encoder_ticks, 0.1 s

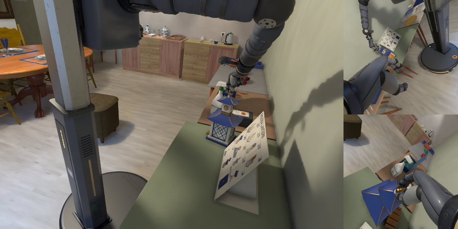R joints 85 71 -118 100 97 -21 -21, 496 -328 263, 1 1 -100, 76 65 1, 9, tips 14 36 123, 24 61 125, 5 59 124, -10 42 56, -22 42 51. L joints 58 75 -61 109 118 -79 -78, 396 295 402, 2 -1 -100, 27 96 -1, 36, tips 15 -21 124, 24 -72 125, 6 -72 125, -10 -40 66, -22 -39 59. Torso joints 798. Base. Camera -371 -740 607, 66 59 -47, 69 -72 6
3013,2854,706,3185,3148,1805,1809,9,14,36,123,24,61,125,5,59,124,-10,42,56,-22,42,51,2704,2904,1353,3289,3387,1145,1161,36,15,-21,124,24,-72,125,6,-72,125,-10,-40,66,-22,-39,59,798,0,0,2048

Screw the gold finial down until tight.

3062,2851,635,3226,2866,1833,2182,0,18,58,114,21,47,120,5,50,119,-10,42,57,-22,42,51,2706,2903,1354,3287,3388,1143,1163,36,15,-21,124,24,-72,125,6,-72,125,-10,-40,66,-22,-39,59,797,0,0,2048
